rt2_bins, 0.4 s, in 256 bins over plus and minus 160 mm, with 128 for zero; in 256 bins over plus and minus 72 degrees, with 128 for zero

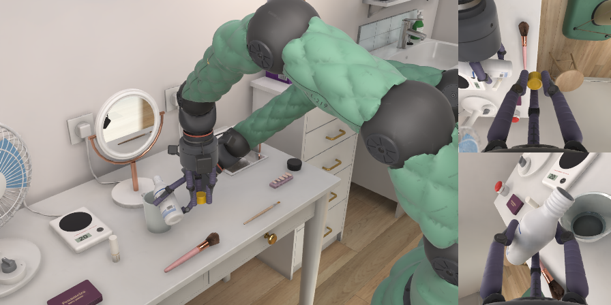R 704 201 118, 23 82 -53, 93 -34 -14, 60. L 584 180 197, -1 0 -100, -86 -51 0, 26. Camera -81 726 787, 63 -60 -48, -69 -72 0

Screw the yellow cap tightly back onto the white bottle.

0 130 127 126 126 121 128 119 128 128 128 128 128 128 208
